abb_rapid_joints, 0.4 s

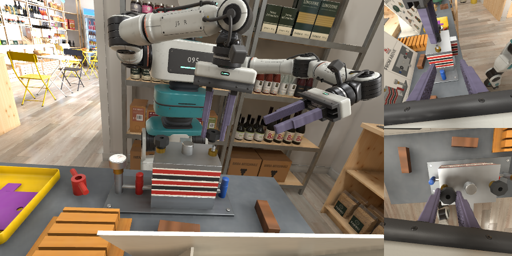R joints 103 6 -87 56 99 -101 -106, 550 -40 1068, -1 0 -100, -39 -92 1, 34. L joints 103 42 -109 62 -16 81 -90, 542 140 1095, -15 -85 -50, -98 18 0, 56. Torso joints 370. Base. Camera 955 -232 1265, -87 29 -39, 26 96 12
T_ROB_R: MoveAbsJ [103.5,6.4,-87.3,56.3,99.3,-101.2,-106.1], vmax, fine, tool0;
T_ROB_R: g_MoveTo 34.3;
T_ROB_L: MoveAbsJ [103.1,41.6,-109.3,61.5,-16.1,81.1,-90.3], vmax, fine, tool0;
T_ROB_L: g_MoveTo 55.7;
Set_torso [369.7];
Set_base [0.0,0.0,0.0];

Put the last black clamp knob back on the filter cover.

T_ROB_R: MoveAbsJ [102.5,5.5,-87.3,55.9,98.5,-100.1,-108.0], vmax, fine, tool0;
T_ROB_R: g_MoveTo 0.6;
